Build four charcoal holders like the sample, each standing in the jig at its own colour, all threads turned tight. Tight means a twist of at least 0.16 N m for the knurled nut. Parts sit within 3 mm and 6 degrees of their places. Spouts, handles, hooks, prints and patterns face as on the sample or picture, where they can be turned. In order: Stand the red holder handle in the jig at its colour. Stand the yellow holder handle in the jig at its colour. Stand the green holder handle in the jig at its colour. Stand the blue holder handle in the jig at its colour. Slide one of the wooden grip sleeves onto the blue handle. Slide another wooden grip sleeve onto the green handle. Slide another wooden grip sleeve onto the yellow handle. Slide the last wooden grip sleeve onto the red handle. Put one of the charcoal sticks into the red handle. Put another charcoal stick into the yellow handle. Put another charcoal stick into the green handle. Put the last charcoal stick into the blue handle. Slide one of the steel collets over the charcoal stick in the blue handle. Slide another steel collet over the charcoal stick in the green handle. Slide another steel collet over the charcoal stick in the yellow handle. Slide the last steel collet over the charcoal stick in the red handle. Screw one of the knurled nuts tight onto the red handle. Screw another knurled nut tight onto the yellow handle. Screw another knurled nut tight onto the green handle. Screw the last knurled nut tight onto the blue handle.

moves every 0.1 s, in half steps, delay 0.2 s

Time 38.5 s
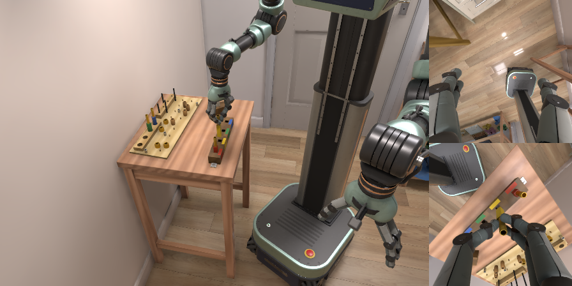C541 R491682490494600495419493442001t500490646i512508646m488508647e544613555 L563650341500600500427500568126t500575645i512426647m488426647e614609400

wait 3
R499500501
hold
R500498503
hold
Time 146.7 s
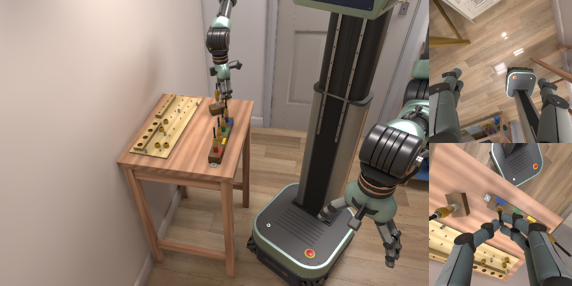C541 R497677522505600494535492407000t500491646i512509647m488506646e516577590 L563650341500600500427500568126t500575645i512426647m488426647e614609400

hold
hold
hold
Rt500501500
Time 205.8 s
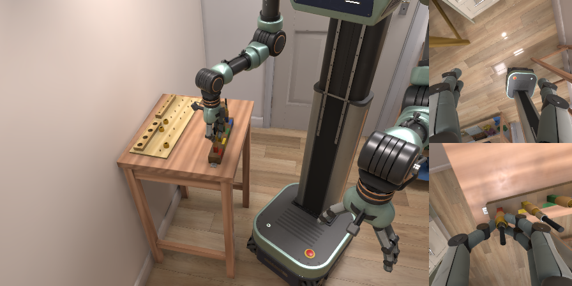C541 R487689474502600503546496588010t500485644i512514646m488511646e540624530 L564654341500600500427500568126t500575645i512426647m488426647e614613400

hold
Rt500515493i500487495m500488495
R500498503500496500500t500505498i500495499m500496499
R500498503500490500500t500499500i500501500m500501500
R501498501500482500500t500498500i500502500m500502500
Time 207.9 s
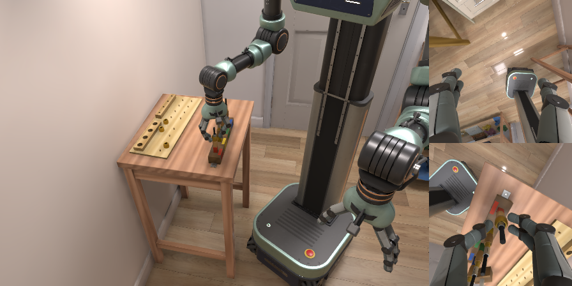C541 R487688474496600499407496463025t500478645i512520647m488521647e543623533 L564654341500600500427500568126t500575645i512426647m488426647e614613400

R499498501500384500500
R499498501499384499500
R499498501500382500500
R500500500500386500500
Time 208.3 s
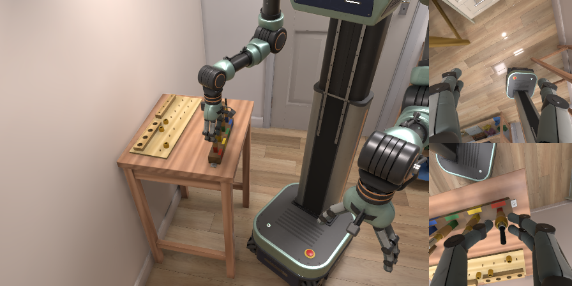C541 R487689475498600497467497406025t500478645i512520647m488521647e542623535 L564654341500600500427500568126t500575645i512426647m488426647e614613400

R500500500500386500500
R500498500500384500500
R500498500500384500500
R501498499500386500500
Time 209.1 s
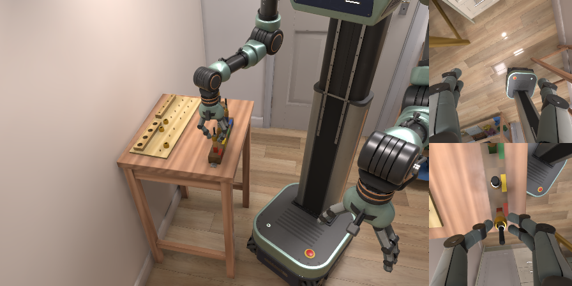C541 R487689474504600500598496483025t500478645i512520647m488521647e538624533 L564654341500600500427500568126t500575645i512426647m488426647e614613400

R503498503500420500500
R503500503500454500500
R501500501500484500500
hold
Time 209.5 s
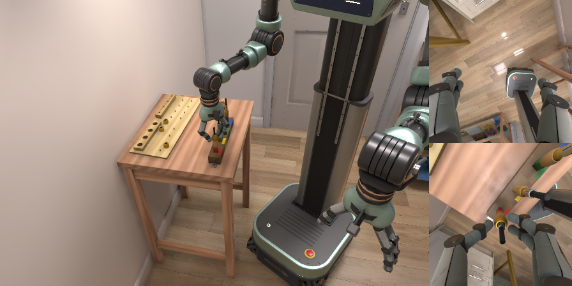C541 R487688474503600502585496553025t500478645i512520647m488521647e539624531 L564654341500600500427500568126t500575645i512426647m488426647e614613400

hold
R500500500499506501500t500504500i500495500m500496500
R499500501499510501500t500505500m500495500
R500500503500514500500i500494500m500495500
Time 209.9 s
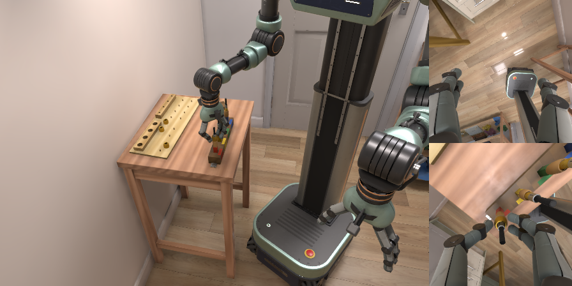C541 R487689474503600503581496559025t500478645i512520647m488521647e539624531 L564654341500600500427500568126t500575645i512426647m488426647e614613400

R500498503499518499500t500505500i500494500m500495500
R500498503499528499500t500499500i500499500m500495500
R500500503500540500500t500499500i500500499m500494500
R500500503500556500500t500507497i500493497m500496498
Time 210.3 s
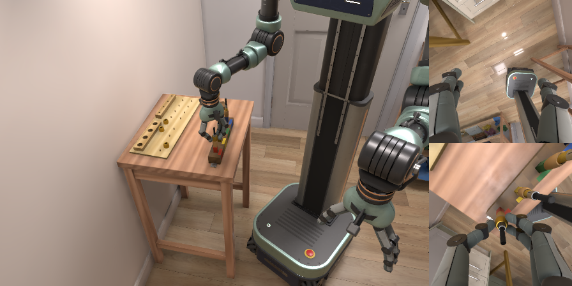C541 R486689474503600502586496550016t500482646i512516647m488515647e539624531 L564654341500600500427500568126t500575645i512426647m488426647e614613400

R500498503500572500500t500520492i500485494m500489495
R500498503500588500500t500525489i500481493m500485493
R499498504500602500500t500522490m500485493
R500498503500606500500
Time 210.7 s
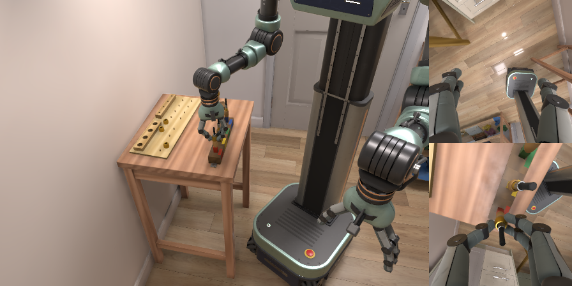C541 R486689474504600500599496512012t500484645i512514646m488513646e538624532 L564654341500600500427500568126t500575645i512426647m488426647e614613400

R501498504500606500500t500522489i500480491m500483492
R501498504500604500500t500525487i500478490m500481491
R501498504500602500500t500522489i500480492m500484493
R501498501500592500500
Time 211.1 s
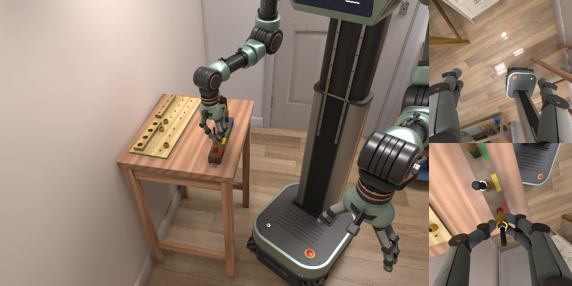C541 R486689474503600498579496439011t500485645i512514647m488512646e538623534 L564654341500600500427500568126t500575645i512426647m488426647e614613400

R501498501500572500500t500521490i500481492
R501498501500540500500i500482492m500485493
R501498501500516500500
hold
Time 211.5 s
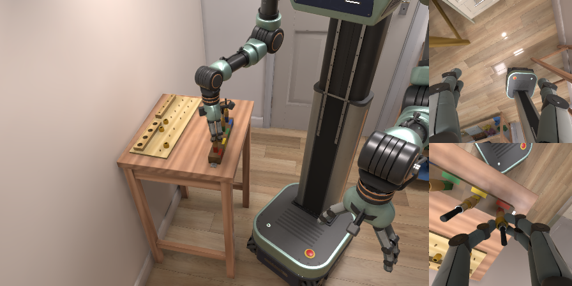C541 R486689475501600497525496403011t500485645i512514647m488512646e539623535 L564654341500600500427500568126t500575645i512426647m488426647e614613400

hold
R503498503500538500500
R503498503500576500500
R503498503500590500500
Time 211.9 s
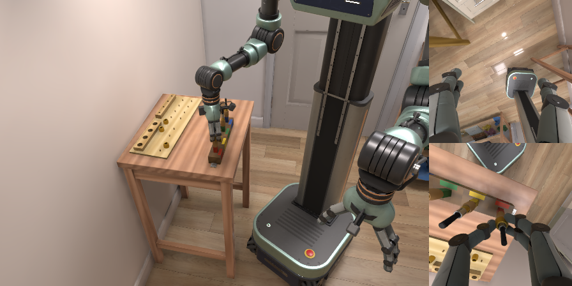C541 R486689475501600497518496402011t500485645i512514647m488512646e539623535 L564654341500600500427500568126t500575645i512426647m488426647e614613400

R503498503500594500500
R503498503500594500500
R501498501501588501500
R501498501501556501500
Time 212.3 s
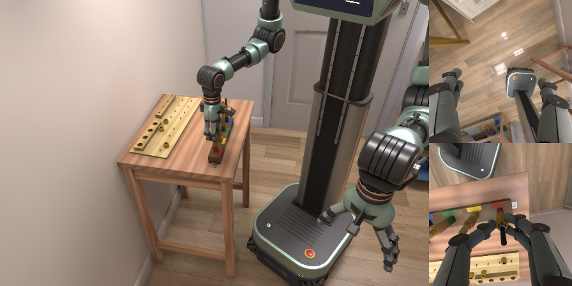C541 R487689475499600497458497409011t500485645i512514647m488512646e541623535 L564654341500600500427500568126t500575645i512426647m488426647e614613400

hold
R501498501499504501500
hold
R501498501500500500500
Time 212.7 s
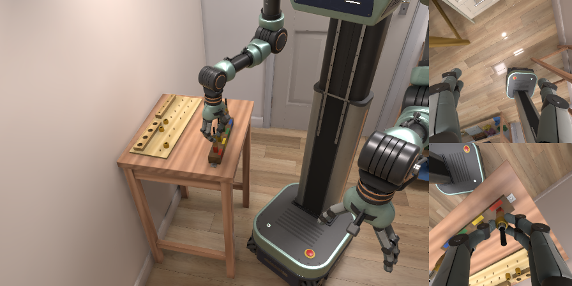C541 R487689475497600498425497434011t500485645i512514647m488512646e542623534 L564654341500600500427500568126t500575645i512426647m488426647e614613400

R501498501500506500500
R501498501500538500500
R501498501500572500500
R501500501500588500500
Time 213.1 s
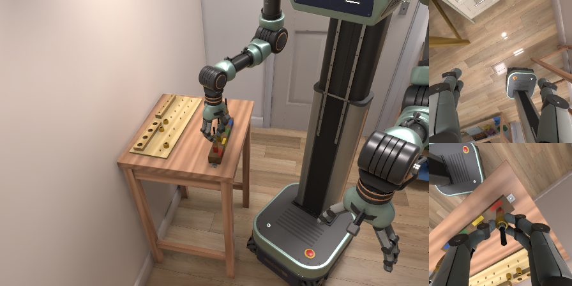C541 R487689475497600498423496436011t500485645i512514647m488512646e543623534 L564654341500600500427500568126t500575645i512426647m488426647e614613400

R503500500500594500500
R503498500500594500500
R501498501500586500500
R501498501500556500500
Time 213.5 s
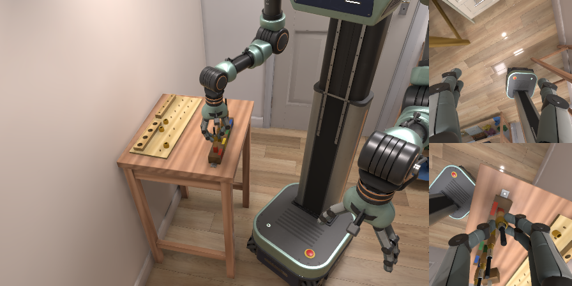C541 R487689474496600500400496492011t500485645i512514647m488512646e543623533 L564654341500600500427500568126t500575645i512426647m488426647e614613400

R501498501
hold
hold
R501498501500538500500
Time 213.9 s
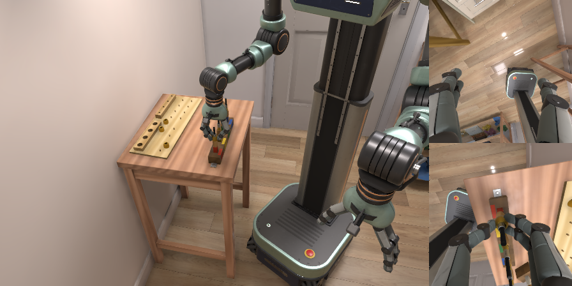C541 R487689474496600502406496533011t500485645i512514647m488512646e544624532 L563654341500600500427500568126t500575645i512426647m488426647e614613400

R500498500500578500500
R500498500500592500500
R500498500500592500500
R500498500500592500500
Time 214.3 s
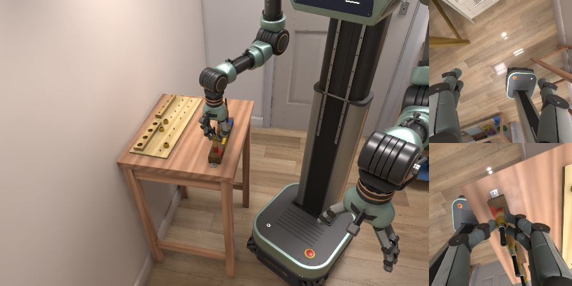C541 R487689474497600503419496558011t500485645i512514647m488512646e543624531 L564654341500600500427500568126t500575645i512426647m488426647e614613400

R500498500500588500500
R500498500500552500500
R501498501500518500500
hold
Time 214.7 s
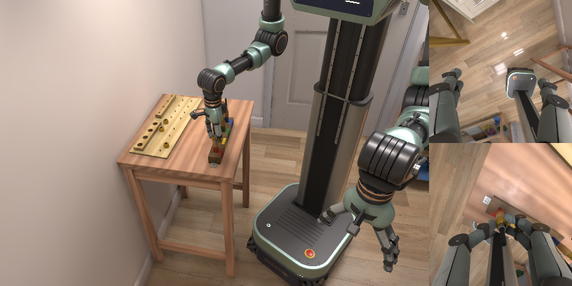C541 R487689474499600504474496596011t500485645i512514647m488512646e542624530 L564654341500600500427500568126t500575645i512426647m488426647e614613400

hold
R500498500499540501500
R499498501499582501500
R499498501499598499500
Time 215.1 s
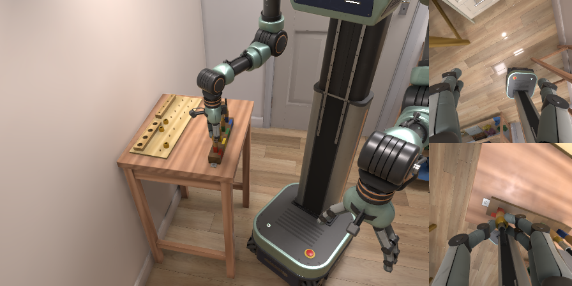C541 R487689474499600504481496598011t500485645i512514647m488512646e542624529 L564654341500600500427500568126t500575645i512426647m488426647e614613400

R499500501499594499500
R499500501500556500500t500520490
R501498501500522500500
R501498501
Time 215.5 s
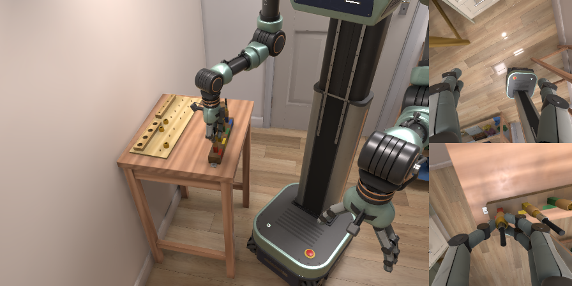C541 R487689474502600503545496589011t500485645i512514647m488512646e540624530 L564654341500600500427500568126t500575645i512426647m488426647e614613400

hold
R501498501500498500500t500516493i500486495m500488495
R501498501500494500500t500505498i500495498m500496498
R501498501500490500500t500499500i500501500m500501500
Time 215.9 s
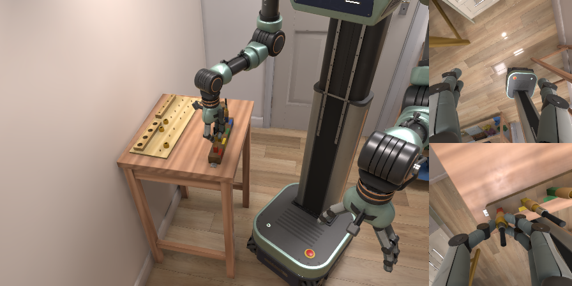C541 R487689474502600503553496585011t500485645i512514647m488512646e540624530 L564654341500600500427500568126t500575645i512426647m488426647e614613400

R501498501500484500500t500498500i500502500m500502500
R501498501500472500500t500497500i500503500m500503500
R501498501500454500500t500496500i500504500m500504500
R503498503500434500500t500496500i500505500m500506500
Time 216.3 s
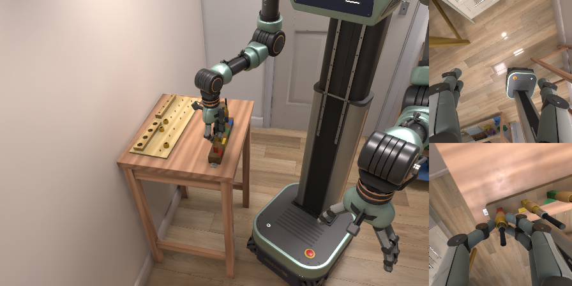C541 R487689474502600504546496588015t500483645i512516647m488514647e540624530 L564654341500600500427500568126t500575645i512426647m488426647e614613400

R503498503500412500500t500498500
R503498503500394500500i500502500
R503498503499384499500m500501500
R501498504497384500500
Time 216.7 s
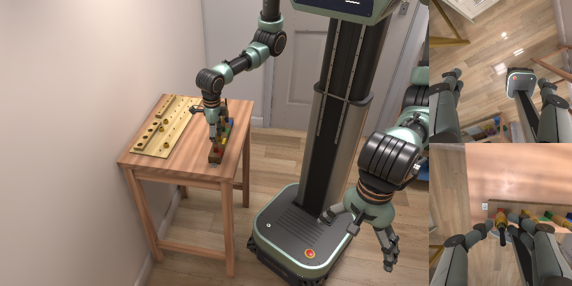C541 R487689474500600504500496600024t500479645i512520647m488519646e541624529 L564654341500600500427500568126t500575645i512426647m488426647e614613400

R500498506499384501500
R501500504500386500500
R501500504500386500500
R500498503500386500500
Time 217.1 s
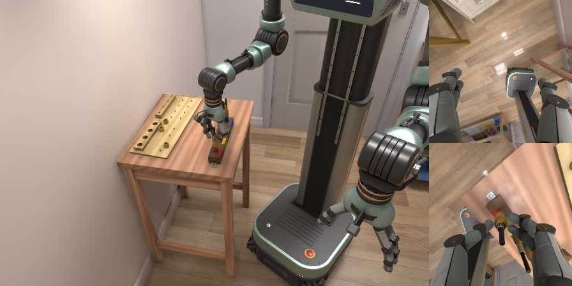C541 R487689474497600502424496564025t500479645i512521647m488520647e543624531 L564654341500600500427500568126t500575645i512426647m488426647e614613400

R500498503500386500500
R500498503500386500500
R499498504500384500500
R499498504500386500500
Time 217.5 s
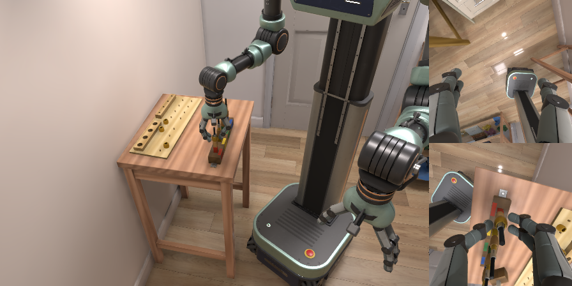C541 R487689474497600500401497484025t500479645i512521647m488520647e543623533 L564654341500600500427500568126t500575645i512426647m488426647e614613400

R499500501500384500500
R499500501500384500500
R499498501500384500500
R499498501500386500500
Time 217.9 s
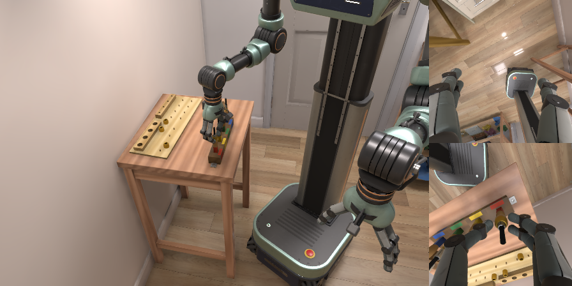C541 R487689475498600498448497415025t500479645i512521647m488520647e542623535 L564654341500600500427500568126t500575645i512426647m488426647e614613400

R500498500499386499500
R500498500499384499500
R500498500500384500500
R500498500499382501500
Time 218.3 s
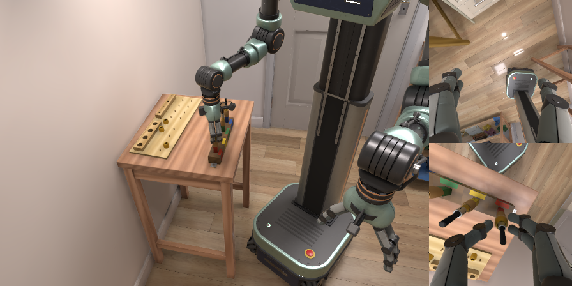C541 R486689474501600497531497405025t500479645i512521647m488520647e539623535 L564654341500600500427500568126t500575645i512426647m488426647e614613400

R501500499499386501500
R501500499500384500500
R503498500500384500500
R503498500500388500500
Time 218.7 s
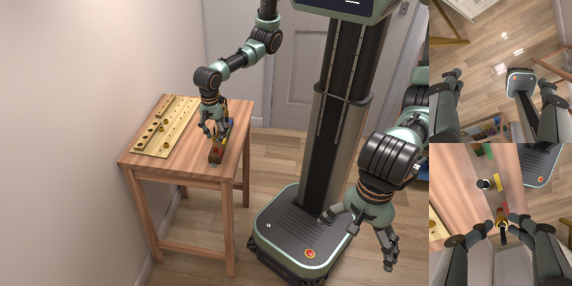C541 R486689474503600498593496462025t500479645i512521647m488520647e538624534 L563654341500600500427500568126t500575645i512426647m488426647e614613400

R503498500500400500500
R501498501500420500500
R501498501499454501500
R501498501499484501500
